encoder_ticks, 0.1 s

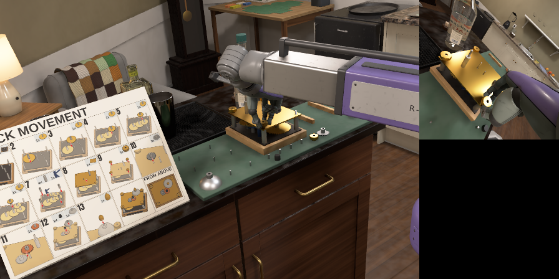R joints -40 94 149 -36 -96 93, 607 322 102, 0 1 -100, 55 -83 -1, 17, tips 15 32 121, 23 64 122, 6 63 122, -8 29 66, -17 31 57. Torso joints 710. Base. Camera -411 626 599, 88 -13 -45, -21 -97 -12
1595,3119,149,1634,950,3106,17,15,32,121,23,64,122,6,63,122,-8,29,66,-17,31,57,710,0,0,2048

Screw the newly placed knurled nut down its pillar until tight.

1598,3116,184,1646,834,3252,2,18,49,115,22,57,121,6,55,118,-8,29,63,-17,31,58,710,0,0,2048
